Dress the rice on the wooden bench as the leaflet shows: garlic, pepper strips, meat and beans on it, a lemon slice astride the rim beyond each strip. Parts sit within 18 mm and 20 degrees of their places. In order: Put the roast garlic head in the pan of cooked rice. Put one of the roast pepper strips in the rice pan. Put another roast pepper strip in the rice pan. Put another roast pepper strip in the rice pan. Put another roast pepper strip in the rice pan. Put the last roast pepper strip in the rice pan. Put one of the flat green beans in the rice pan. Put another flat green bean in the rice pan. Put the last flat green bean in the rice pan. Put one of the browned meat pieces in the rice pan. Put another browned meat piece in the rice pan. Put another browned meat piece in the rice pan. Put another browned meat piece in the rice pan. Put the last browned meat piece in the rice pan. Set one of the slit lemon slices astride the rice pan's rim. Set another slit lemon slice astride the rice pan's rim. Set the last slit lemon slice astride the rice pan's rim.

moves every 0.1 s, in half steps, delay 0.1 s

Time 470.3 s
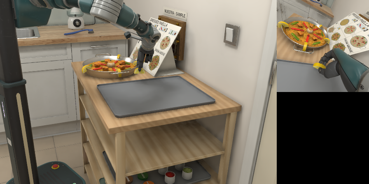C522 R502601597486599499504502600010t515535624i524559626m507560625r490541558l478541552e473520509

R413480589497518492500
R411488591497518492500
R413492589497518492500
R413496589499518492500e527556550
R413498589499518492500
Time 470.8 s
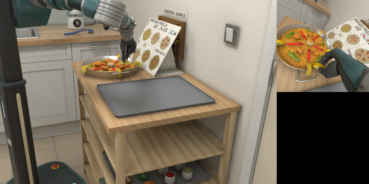C522 R483598617492600498517503599010t515535624i524560626m507560625r490541558l478541552e476527514

R413498591499518490500
R413498591497520490500
R413500589497520490500
R413498589499520492500
R411498589499518492500e493586640
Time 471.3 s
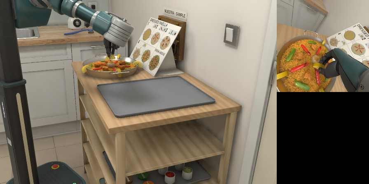C522 R462598639499600497532503595010t515535624i524560626m507560625r490541558l478541552e483548536

R411500589497518492500e483576651
R411500589497518490500e471566655
R411500589497518490500e455556655
R414504585497516492500e444544646
R418512580497516492500e438534629
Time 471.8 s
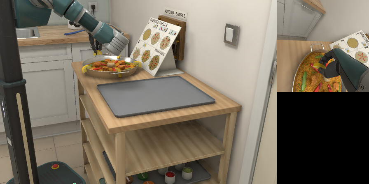C522 R441598661506600495547502588010t515535624i524560626m507560625r490541558l478541552e477567573

R435524562497514494500
R458534539499510494500
R481532518
R493518505
R498504500500500500500
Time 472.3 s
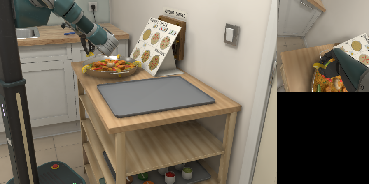C522 R430604673511599492555501584010t515535624i524560626m507560625r490541558l478541552e465574594

Rt500507498m499496498r499501499
hold
hold
R496504497
R497508495
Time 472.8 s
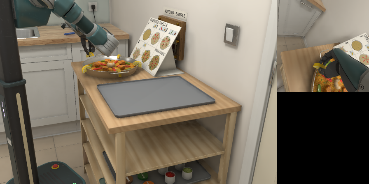C522 R430605672510599492555501584010t515535624i524559626m506559625r490542557l478541552e465574594

R497514495
R501518496
R503520496
R503520496
R503516496
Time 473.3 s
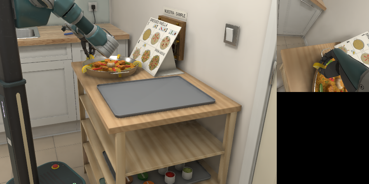C522 R431609671510599492555501584010t515535624i524559626m506559625r489542557l478541552e465575591

R503514496
hold
hold
hold
Rt500504499i500498499m500498499
Rt500501500i500500501m500499500
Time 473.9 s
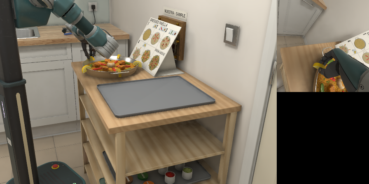C522 R431611671510599492554501584010t515535624i524559626m506560625r489542557l478541552e465576590

Rt500499500i500501500m500501500
Rt500498500i500501500m500502500
Rt500497500i500502499m500502499
Rt499496500i500503500m500503500
Rt499490500i500508500m500508500r500499502l500499502
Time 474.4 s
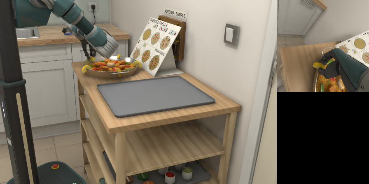C522 R431611671510599492555501584014t515533624i524562626m506562625r489542557l478541552e465576590

Rt499489500m500506500r500499504l500499504
Rt500490500i500504500l500499503
Rt500493500l501498503
Rr500500502l501499503
hold
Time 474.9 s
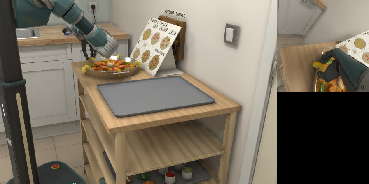C522 R431611671510599492555501584032t515521624i524569626m506569625r490541561l478539556e465576590

Rt501500500r500500502l501500502
Rt501501500r500500502
Rt501502500r500500502l500500501
Rt500503500r500500502l500501501
hold
Rt500503500r500499501
R496496501
R496482501
R498460502t500497500i500504499m500504500e508486513
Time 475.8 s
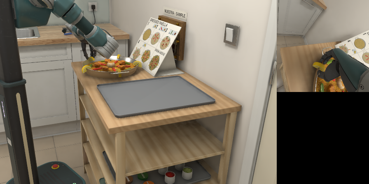C522 R431611671510599492555501584029t515524624i524569626m506569625r490540566l478539559e465576590

R513438494502504500500t500491500i500509499m500510500e519476511
R532426484502506500500t500486500i500514500m500514500
R559430470502508502500t500488500i500511500m500511500
R576440458502510502500
R587450451502510502500
